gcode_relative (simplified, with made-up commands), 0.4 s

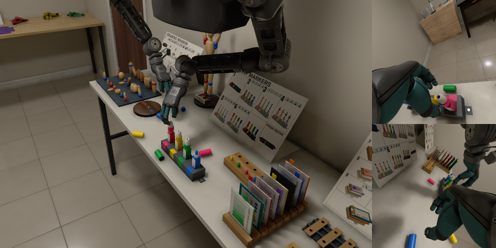R -81 -271 961, 0 0 -100, 26 96 0, 40, tips 15 19 124, 24 74 125, 6 75 125, -10 40 66. L 47 -77 961, 0 0 -100, -94 -34 0, 46, tips 14 -16 124, 24 -77 126, 7 -77 125, -10 -40 66. Base. Camera 683 706 1585, -57 -62 -54, -74 67 1

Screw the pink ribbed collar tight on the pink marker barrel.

T1 G91 G1 X0.0 Y0.0 Z0.0 A0.0 B0.0 C0.0 S40.6
T2 G91 G1 X-1.1 Y-0.7 Z-21.6 A0.0 B0.0 C0.0 S30.3
T2 M100 (thumb) 0.5 -8.2 0.0
T2 M100 (index) 0.0 10.6 0.0
T2 M100 (middle) 0.0 8.7 0.0
